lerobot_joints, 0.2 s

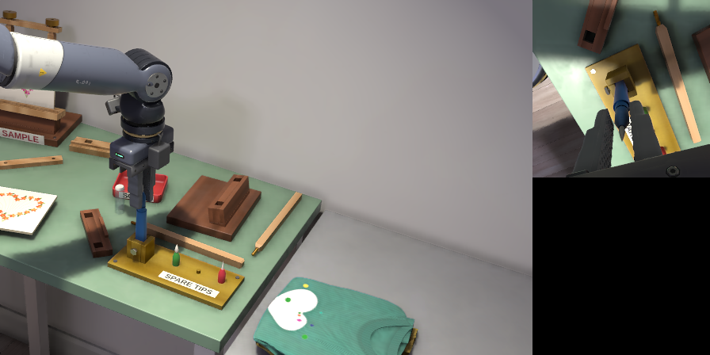R joints 24 57 50 0 73 70, 610 -246 136, 0 -1 -100, 100 -8 0, 19. Torso joints 530. Camera -284 -845 850, 79 33 -52, 44 -89 11
{"j1.pos": 24.1, "j2.pos": 56.9, "j3.pos": 50.3, "j4.pos": -0.3, "j5.pos": 72.6, "j6.pos": 70.4, "grip.pos": 17, "t1.pos": 529.5}

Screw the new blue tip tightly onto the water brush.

{"j1.pos": 24.1, "j2.pos": 56.9, "j3.pos": 50.5, "j4.pos": -0.2, "j5.pos": 72.4, "j6.pos": 42.4, "grip.pos": 17, "t1.pos": 529.5}
